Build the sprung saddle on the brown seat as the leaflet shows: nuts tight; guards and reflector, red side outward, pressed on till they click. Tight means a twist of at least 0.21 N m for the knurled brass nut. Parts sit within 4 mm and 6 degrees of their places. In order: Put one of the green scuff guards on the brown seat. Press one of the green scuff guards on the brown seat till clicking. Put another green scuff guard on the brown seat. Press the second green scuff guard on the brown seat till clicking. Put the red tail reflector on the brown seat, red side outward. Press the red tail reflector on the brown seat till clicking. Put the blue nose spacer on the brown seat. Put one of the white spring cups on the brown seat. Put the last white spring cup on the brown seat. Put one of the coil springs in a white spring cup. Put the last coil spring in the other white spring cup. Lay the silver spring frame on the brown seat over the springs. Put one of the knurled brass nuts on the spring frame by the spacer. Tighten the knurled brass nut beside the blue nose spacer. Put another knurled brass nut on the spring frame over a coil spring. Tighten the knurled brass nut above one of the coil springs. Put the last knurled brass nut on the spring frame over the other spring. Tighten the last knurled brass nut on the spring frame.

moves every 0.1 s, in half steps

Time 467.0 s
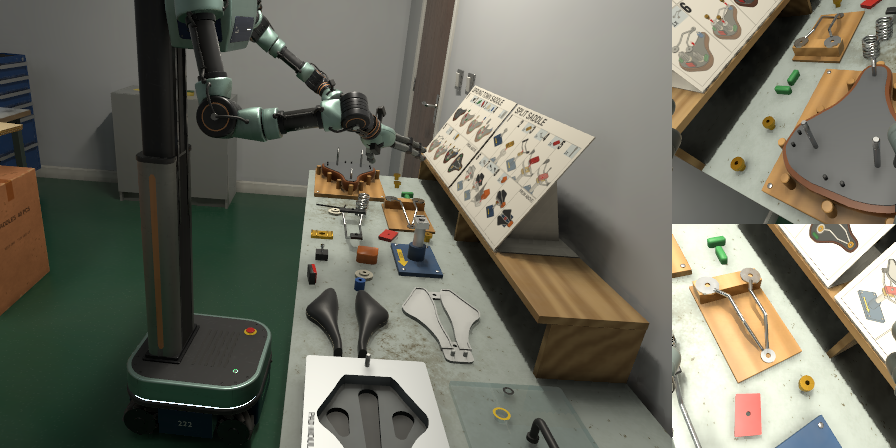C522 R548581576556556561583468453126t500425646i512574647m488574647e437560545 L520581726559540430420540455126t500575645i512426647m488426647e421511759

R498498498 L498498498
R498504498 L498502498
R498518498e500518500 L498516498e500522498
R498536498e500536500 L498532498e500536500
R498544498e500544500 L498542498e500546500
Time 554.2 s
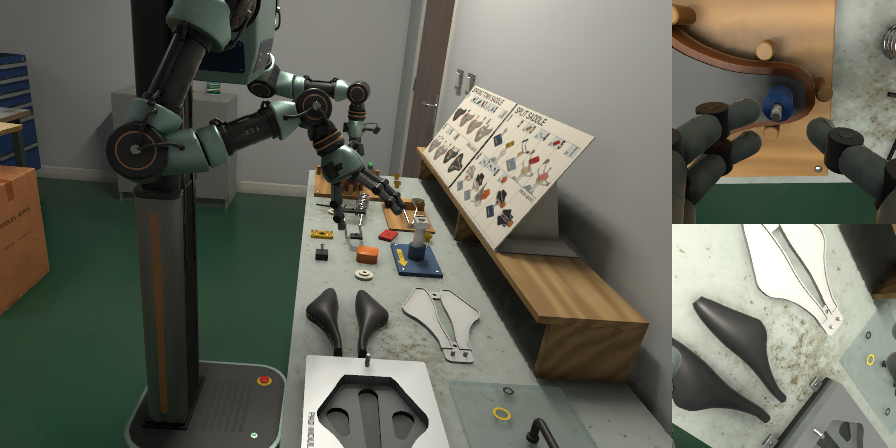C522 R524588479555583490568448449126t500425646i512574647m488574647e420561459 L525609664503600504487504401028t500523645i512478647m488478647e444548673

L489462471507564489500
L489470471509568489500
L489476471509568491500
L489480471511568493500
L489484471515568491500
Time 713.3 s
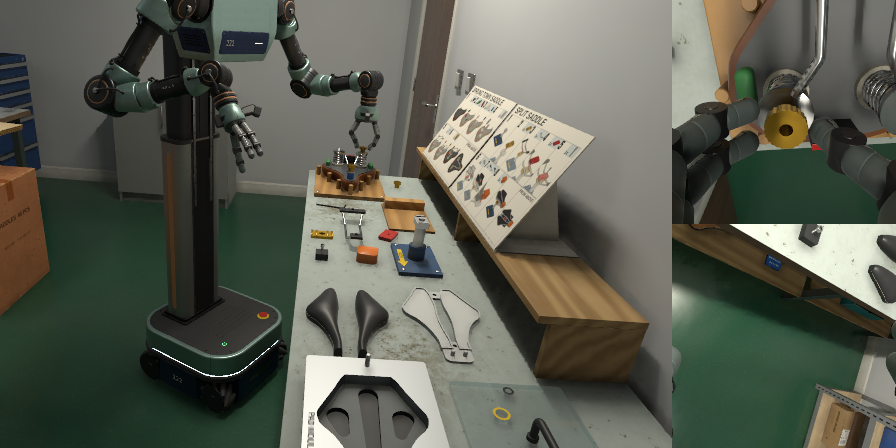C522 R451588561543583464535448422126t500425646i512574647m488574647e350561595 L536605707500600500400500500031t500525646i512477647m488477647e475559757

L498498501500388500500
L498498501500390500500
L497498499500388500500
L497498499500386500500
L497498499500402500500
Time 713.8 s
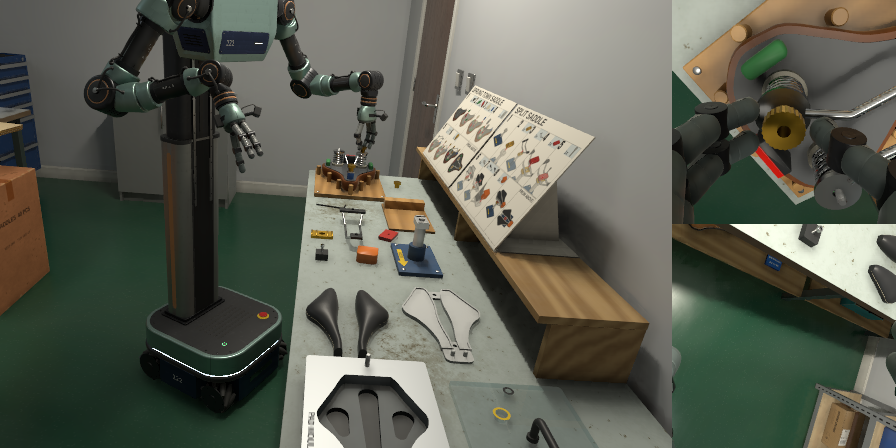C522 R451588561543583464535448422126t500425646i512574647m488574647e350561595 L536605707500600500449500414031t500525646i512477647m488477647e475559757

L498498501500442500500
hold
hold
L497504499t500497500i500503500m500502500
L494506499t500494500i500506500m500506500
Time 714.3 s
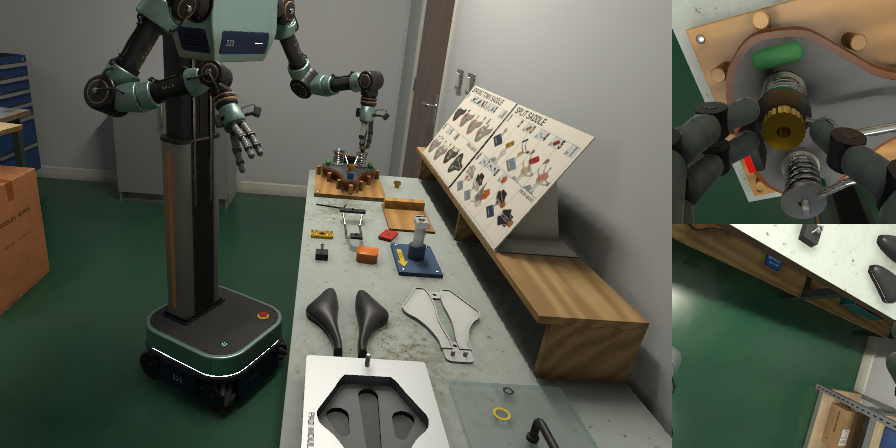C522 R451588561543583464535448422126t500425646i512574647m488574647e350561595 L536605707500600500473500404030t500524646i512477647m488477647e475559757

L494504499i500506500
Lt500494500i500506500m500506500
Lt500498499i500502499m500501499
L498500501500508500500t500488495i500510496m500509496
L498500501500544500500t500478490i500517493m500517493
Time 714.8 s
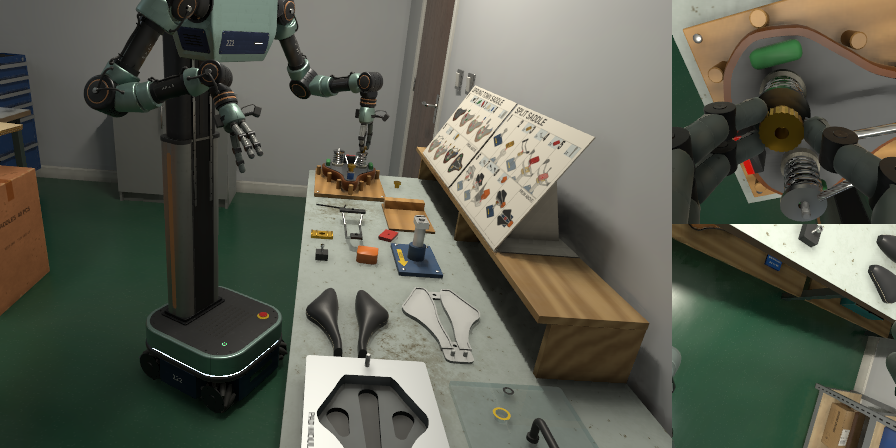C522 R451588561543583464535448422126t500425646i512574647m488574647e350561595 L535606707500600500471500404021t500520646i512482647m488482646e474559756

L498498501499584498500t500472485i500523490m500522491
L498498501499606498500t500473486
L500498500502612499500
L500498500502612499500
L502498499500610500500
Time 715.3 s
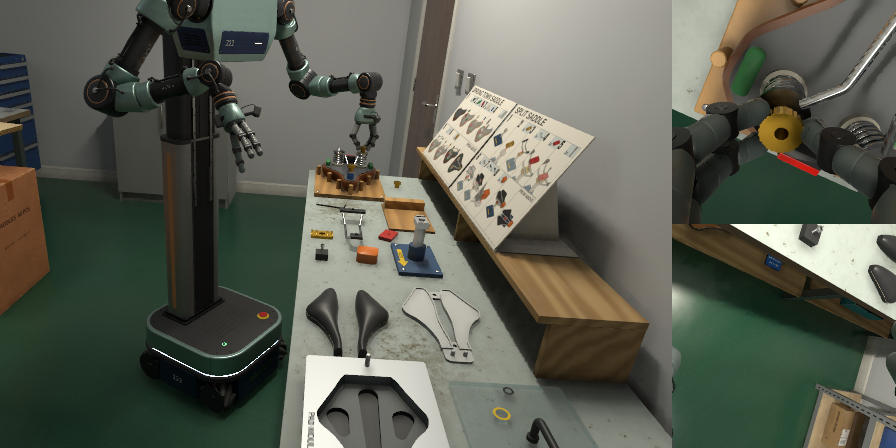C522 R451588561543583464535448422126t500425646i512574647m488574647e350561595 L535606707500600500407500464018t500518645i512483646m488483646e474560756

L502498499500608500500
L501498497500610500500
L501498497500608500500
L501498497498612501500
L501498497498610501500
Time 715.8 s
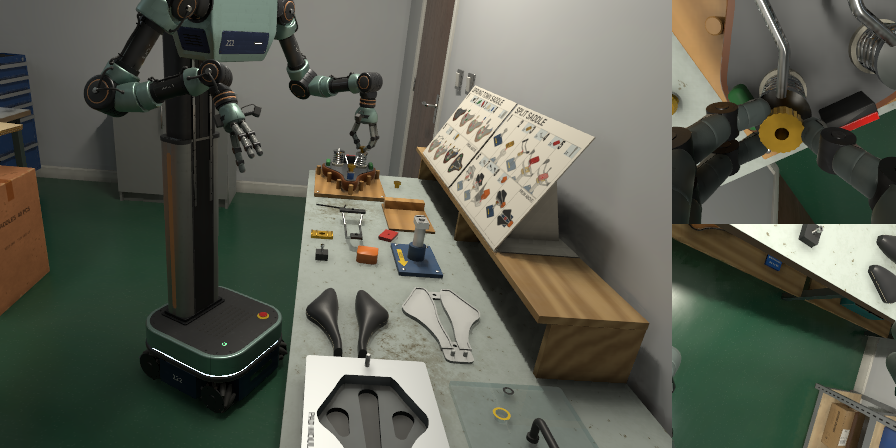C522 R451588561543583464535448422126t500425646i512574647m488574647e350561595 L535606708500600500419500559018t500518645i512484646m488484646e474560756

L499498496499610498500
L499498496499608498500
L498498497500610500500
L498498497500610500500
L498498497500604500500
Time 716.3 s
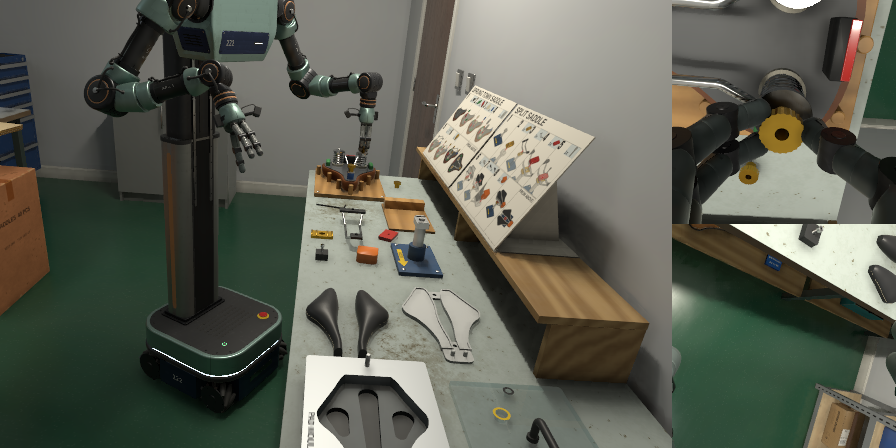C522 R451588561543583464535448422126t500425646i512574647m488574647e350561595 L536606708500600500507500600017t500518645i512484646m488484646e474559757

L498498497500566500500
L498498497500526500500
Lm500518493
hold
Lt500479491i500517494m500514495
Lt500493497i500506498m500505498
Lt500501500i500499500m500499500
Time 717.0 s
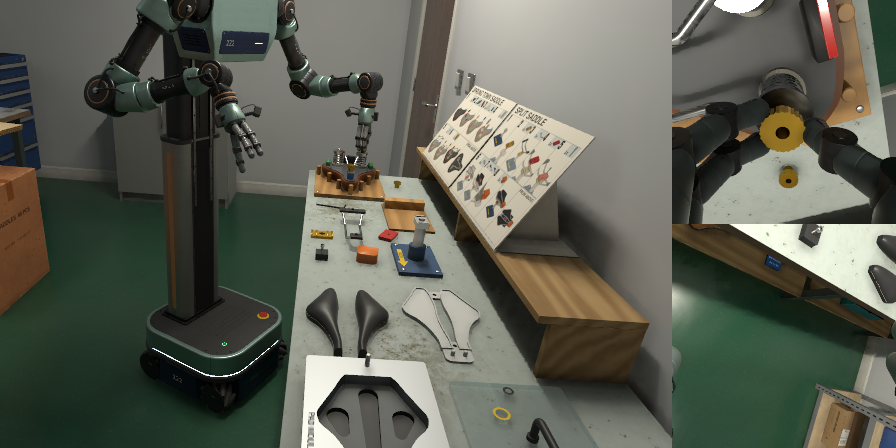C522 R451588561543583464535448422126t500425646i512574647m488574647e350561595 L536606707500600500535500594019t500520645i512483647m488485646e474559756

L496498498t500502500i500498500m500498500
Lt500502500i500497500m500496500
Lt500502500i500496500m500496500
hold
Lt500501499
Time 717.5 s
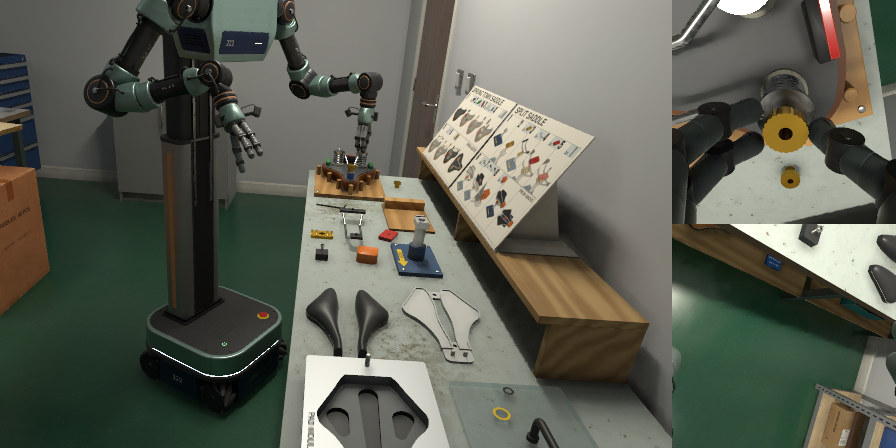C522 R451588561543583464535448422126t500425646i512574647m488574647e350561595 L536606707500600500535500594028t500524645i512478647m488480646e474560756

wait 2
Li500499500m500499500
Lt500500501m500498500
Li500499500
Lt500498501i500505500m500503501
L498498504t500496500
L496496505t500495500i500505500m500504500
L498496504t500495500i500505500m500506500
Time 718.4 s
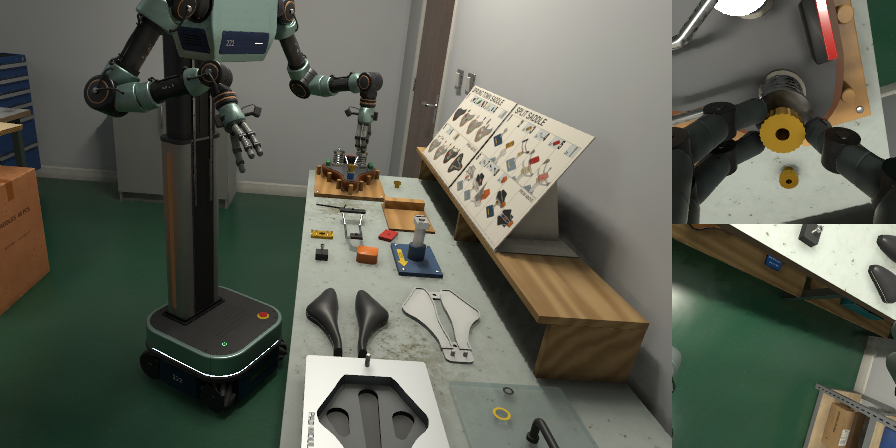C522 R451588561543583464535448422126t500425646i512574647m488574647e350561595 L535606708500600500535500594022t500521646i512482647m488481647e474559757

Lt500500499i500506500
Lt500495498i500505498m500504498
Lt500483494i500512495m500512495
Lt500473488i500519491m500519491
L498498501500506500500t500472486i500521490m500521491
L498498501500534500500i500522490m500522490
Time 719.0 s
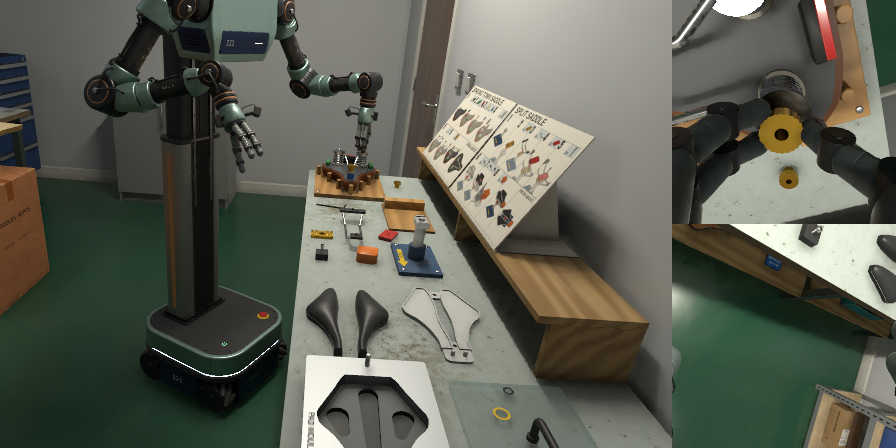C522 R451588561543583464535448422126t500425646i512574647m488574647e350561595 L536606708500600500537500593018t500518645i512484646m488483646e474559757

L497496499500564500500
L497496499500578500500
L497496499500576500500
L496496501499550498500
hold
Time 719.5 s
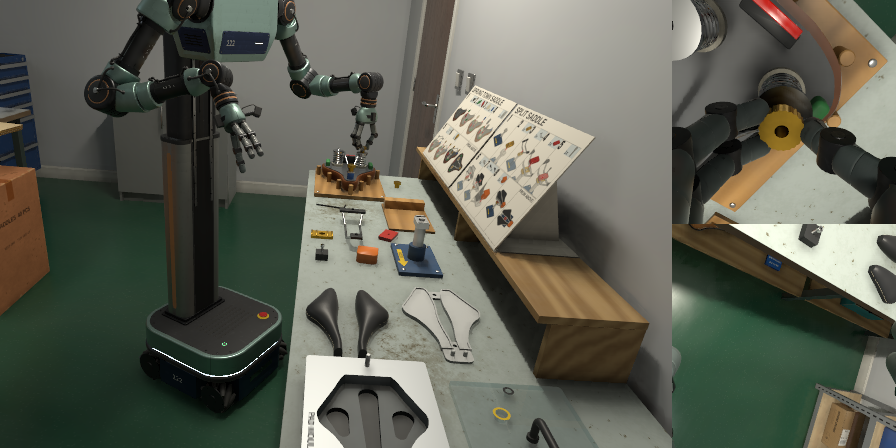C522 R451588561543583464535448422126t500425646i512574647m488574647e350561595 L536606708500600499581500559017t500518645i512483646m488485646e474559757

Li500524490m500519492
hold
L495498503501504502500
L495498503501522502500
L495496503502538499500
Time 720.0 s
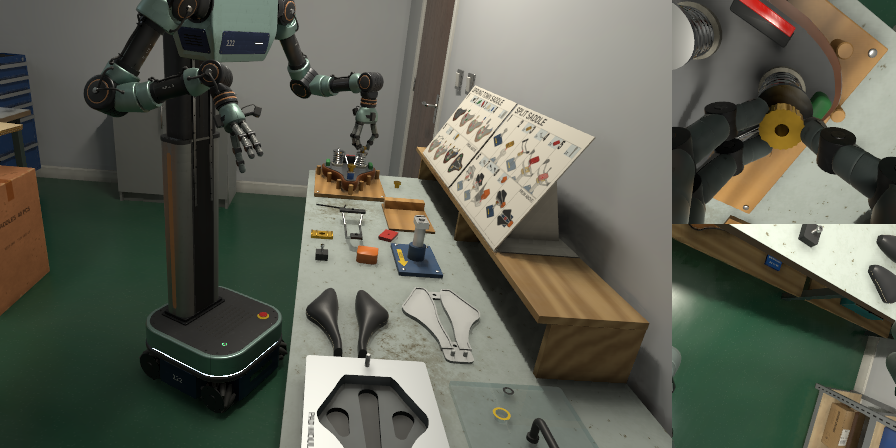C522 R451588561543583464535448422126t500425646i512574647m488574647e350561595 L536606707500600499587500549017t500518645i512482647m488486646e474559757

L495498503502530499500
hold
Li500526488m500516492
L493498507
L493498507500504500500m500514494
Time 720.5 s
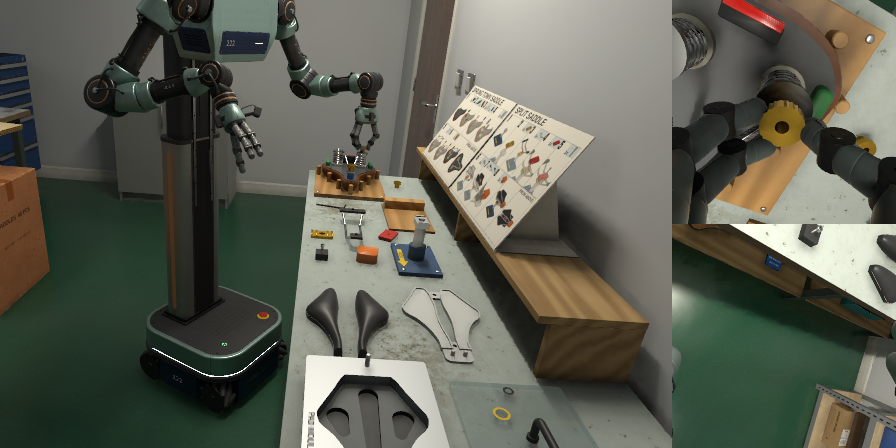C522 R451588561543583464535448422126t500425646i512574647m488574647e350561595 L536606707500600500591500541016t500518645i512482647m488488645e474559757

L493498507500522500500
L496496508500538500500
L496498508503530501500
Li500528487m500511495
hold
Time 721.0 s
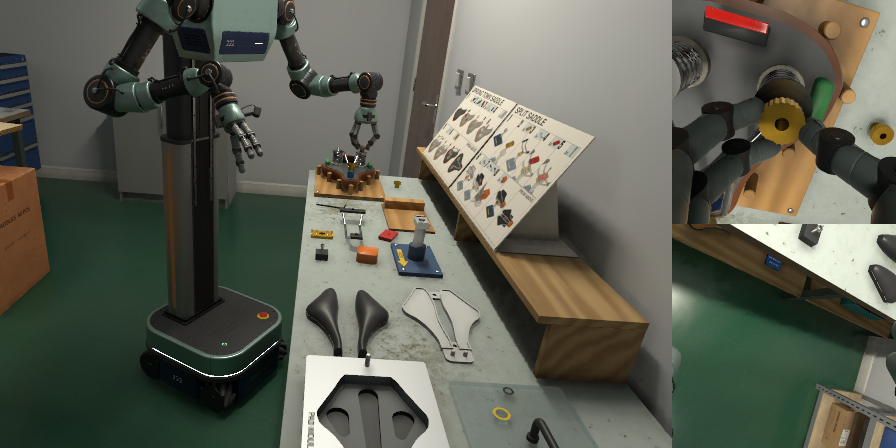C522 R451588561543583464535448422126t500425646i512574647m488574647e350561595 L536606707500600500597500522014t500517644i512481647m488491645e474559757

L496498508500500500500
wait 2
Lt500480491i500523491m500507497
Lt500493498i500508498m500502499
Lt500501500i500499500m500499500
Lt500502500i500498500m500498500
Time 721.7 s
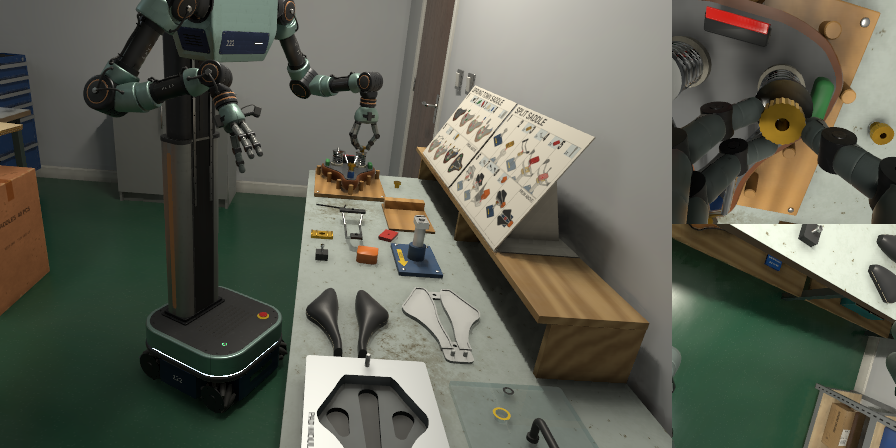C522 R451588561543583464535448422126t500425646i512574647m488574647e350561595 L536606707500600499597500522019t500519645i512479648m488488646e474559757

Lt500503500i500497500m500498500
Lt500503499i500496499m500498499
Lt500506500m500489500
Lm500487500
Lt500502501m500488501
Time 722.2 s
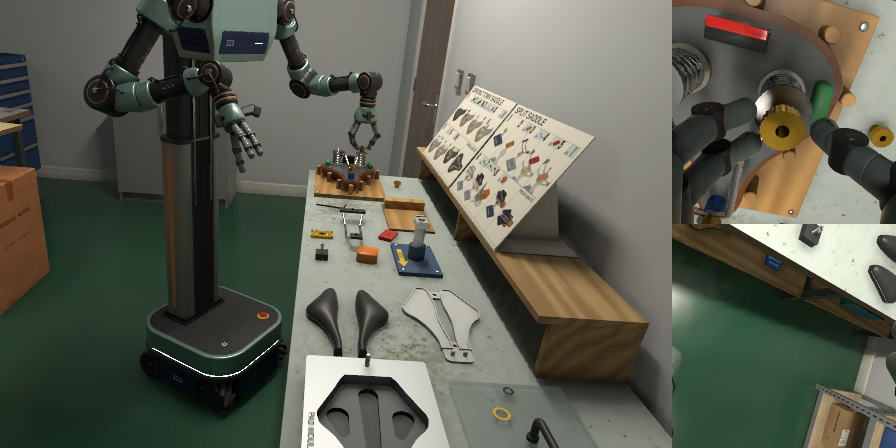C522 R451588561543583464535448422126t500425646i512574647m488574647e350561595 L535606708500600500598500522033t500526645i512475647m488476646e474559757

Lm500495501
Lm500500501
Lm500502500
Li500501500m500502500
L498498501
hold
Lt500499500
Li500501500m500501500
hold
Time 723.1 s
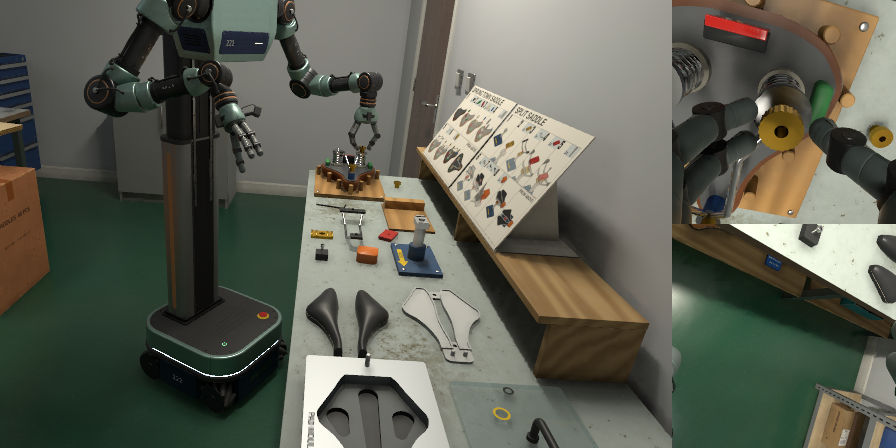C522 R451588561543583464535448422126t500425646i512574647m488574647e350561595 L535606708500600500597500522032t500524645i512476646m488476647e474559757

L498494501m500501500
L498490501500494500500
L498492501500460500500
L497496499500422500500
L497498499500402500500
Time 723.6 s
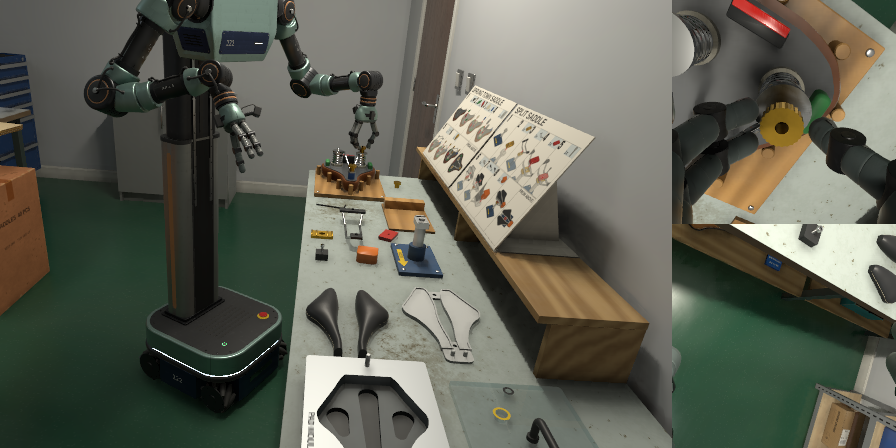C522 R451588561543583464535448422126t500425646i512574647m488574647e350561595 L535605708500600500582500557031t500524645i512477646m488476647e475558758

L497498499500398500500
L498498501500396500500
L498498501500398500500
L498498501500398500500
L498498501500404500500
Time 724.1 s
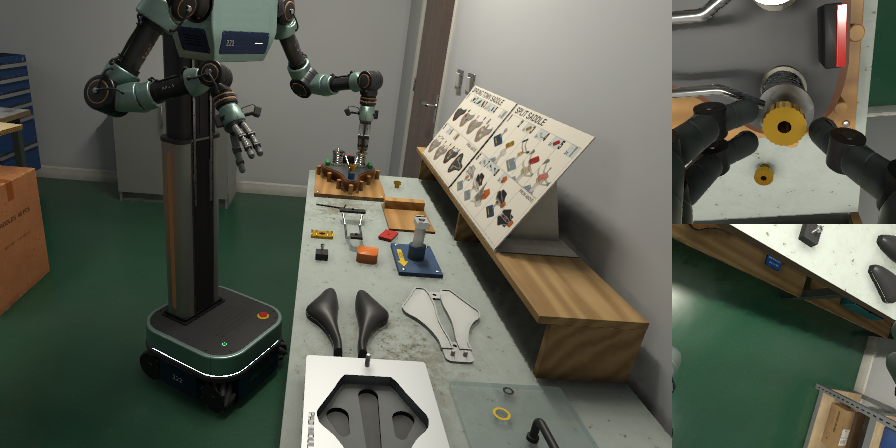C522 R451588561543583464535448422126t500425646i512574647m488574647e350561595 L535605708500600500502500600031t500524645i512477646m488476647e475558758

L498498501500440500500
hold
L497498499499496498500
hold
L498498501500500500500
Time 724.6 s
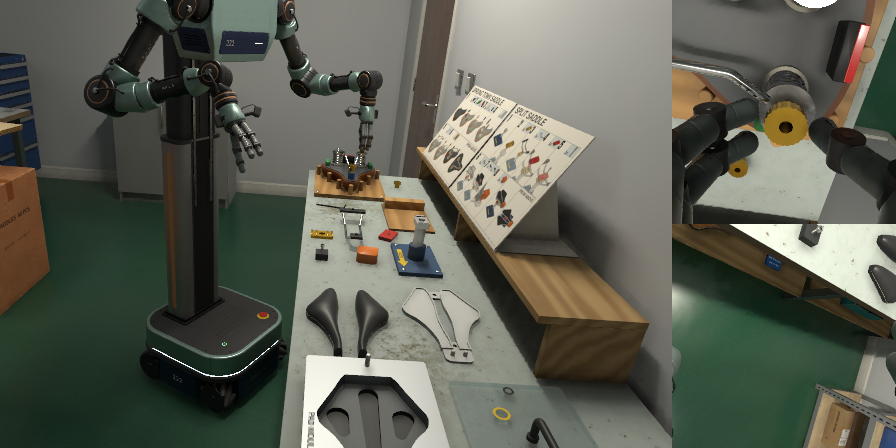C522 R451588561543583464535448422126t500425646i512574647m488574647e350561595 L535605708500600500484501599031t500524645i512477646m488476647e475558758

hold
Lt500496500i500504500m500504500
L496504501t500495500i500505500m500505500
L492506503t500495500m500505500
L492504503t500501500i500505500m500505500
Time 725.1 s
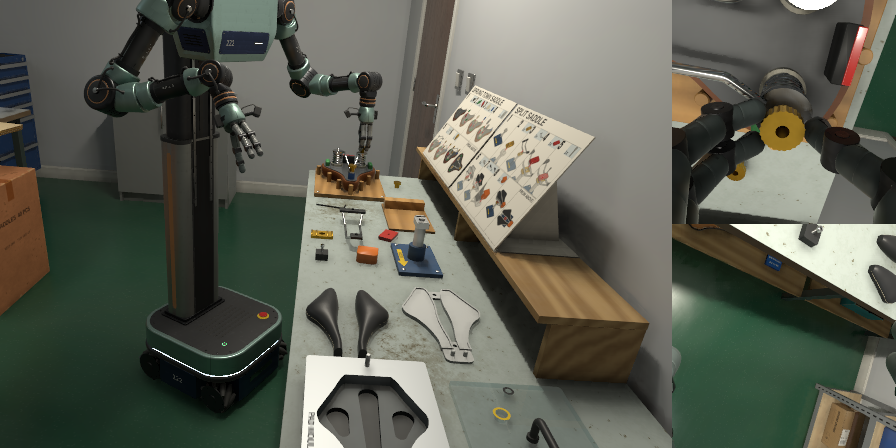C522 R451588561543583464535448422126t500425646i512574647m488574647e350561595 L535606708500600500485500599023t500520646i512481646m488481647e474558758

Li500505500m500505500
Li500502500m500500499
Lt500488496i500507497m500507497
Lt500477491i500514494m500515494
L497498502500506500500t500471486i500520491m500522491
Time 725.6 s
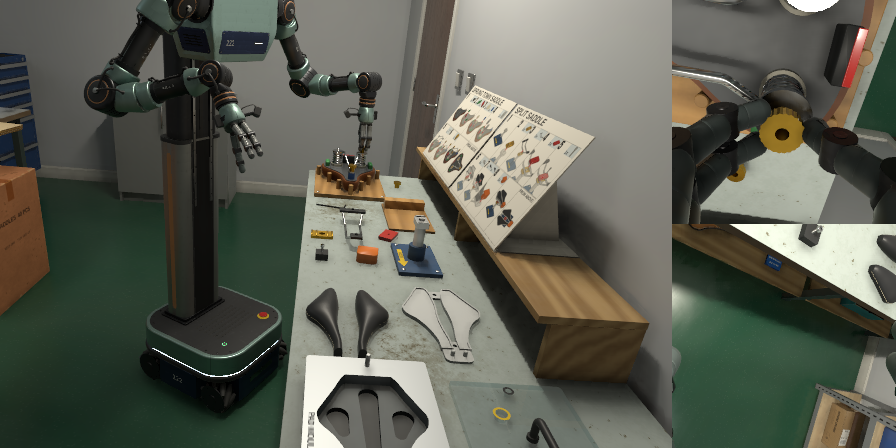C522 R451588561543583464535448422126t500425646i512574647m488574647e350561595 L535606708500600500485500599018t500519645i512484646m488483646e474558758

L498498501500534500500t500473487i500520491
L497498499500564500500m500522491
L497498499500578500500i500521491
L497498499500576500500
L497498502500550500500
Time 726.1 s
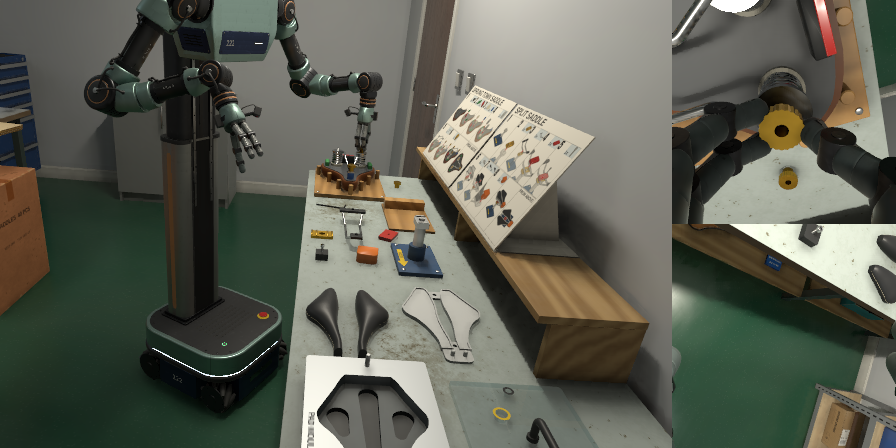C522 R451588561543583464535448422126t500425646i512574647m488574647e350561595 L535606708500600499539501592017t500518645i512482646m488486645e474558758

L494498502500520500500i500523490m500518492
Li500524489m500516493
hold
L492498503502504499500
L492498503502522499500
L492498503500538500500
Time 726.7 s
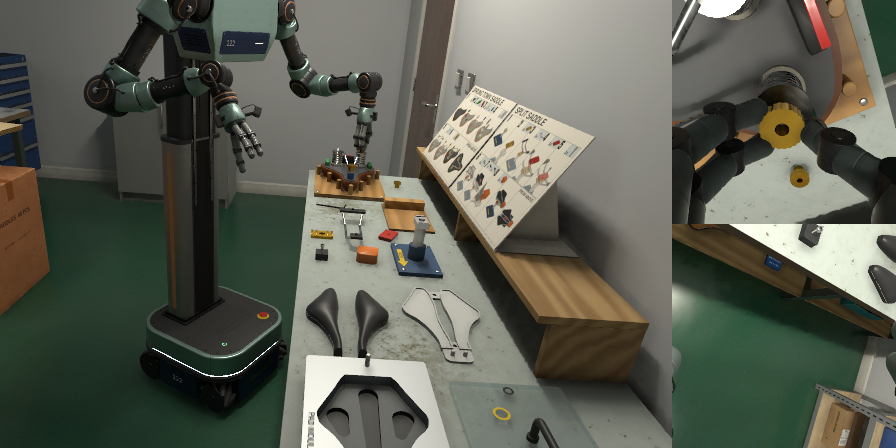C522 R451588561543583464535448422126t500425646i512574647m488574647e350561595 L535606708501600500548500588016t500518645i512482646m488487645e474559758

L493498505500530500500
hold
Li500526489m500513494
hold
L492498506501504502500
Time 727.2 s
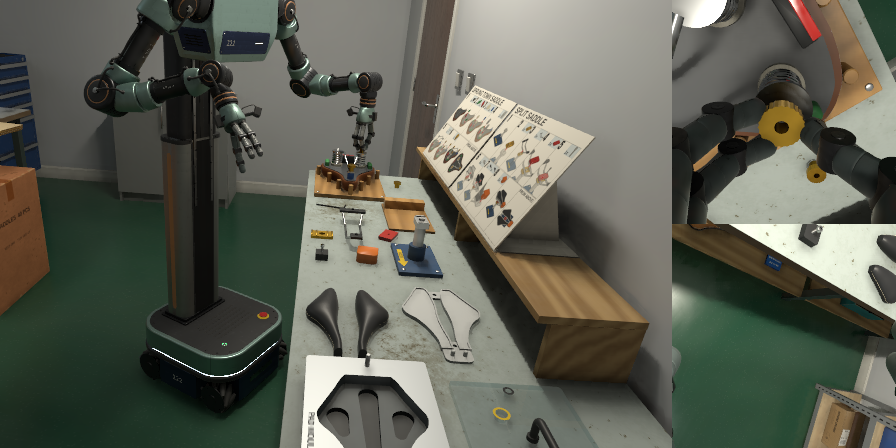C522 R451588561543583464535448422126t500425646i512574647m488574647e350561595 L536606708501600499559500580016t500518645i512481646m488489645e474558758

L492498506501522502500
L492498506501538502500
L490498507501530502500
Li500527488m500509496
hold
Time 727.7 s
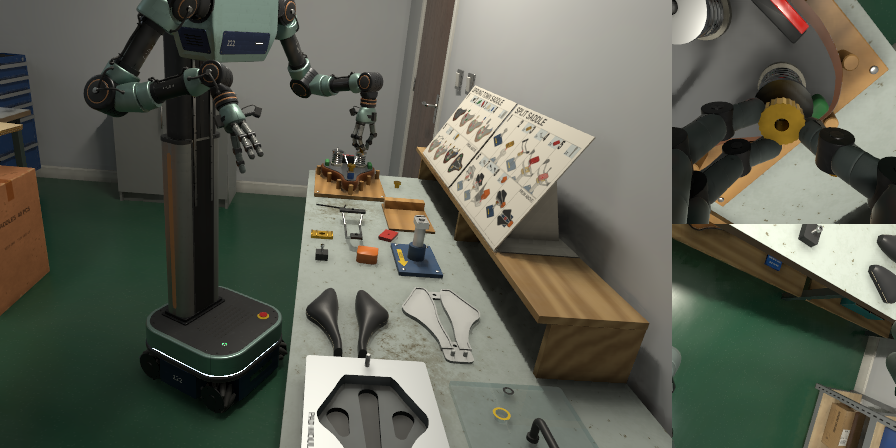C522 R451588561543583464535448422126t500425646i512574647m488574647e350561595 L536606707500600499573501568014t500517644i512481647m488491644e474559758

hold
Lt500487495i500515495m500504498
Lt500501500i500501500m500501500
Lt500501500i500499500m500499500
Lt500502500i500498500m500497500
Lt500503500i500497500m500496500
Lt500506500i500495500m500489501
Lm500485501
Li500499499m500485501
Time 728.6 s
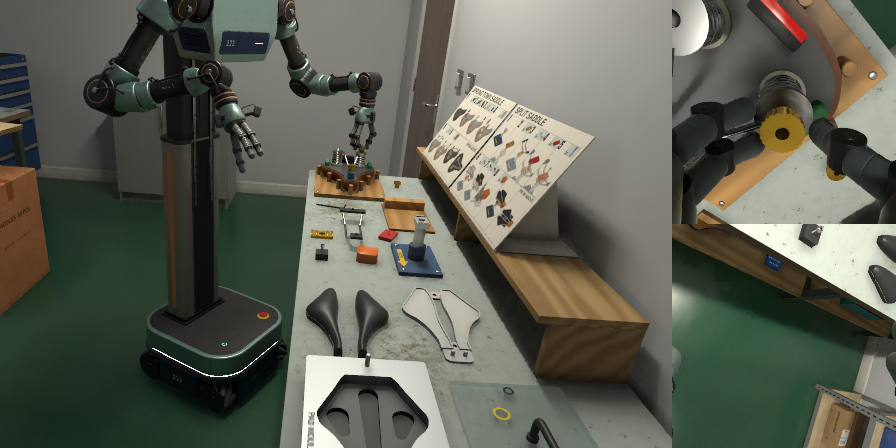C522 R451588561543583464535448422126t500425646i512574647m488574647e350561595 L535606708500600500574500568032t500525645i512474647m488478646e474558759

Lm500490501
Li500501500m500498501
Lm500502500
hold
Lt500500501m500502500
hold
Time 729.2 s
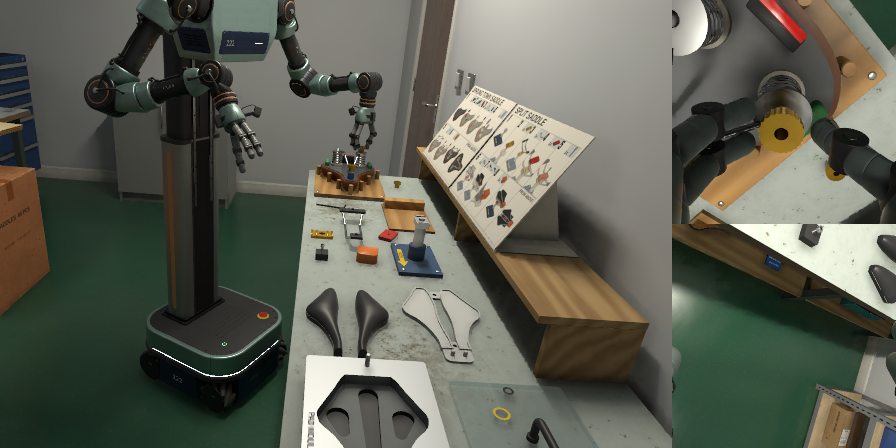C522 R451588561543583464535448422126t500425646i512574647m488574647e350561595 L535606708500600500574500568034t500526645i512475647m488475646e474558758

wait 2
Lt500499500i500501500
Lm500501500
hold
L497494499m500501500
L497490499499494498500
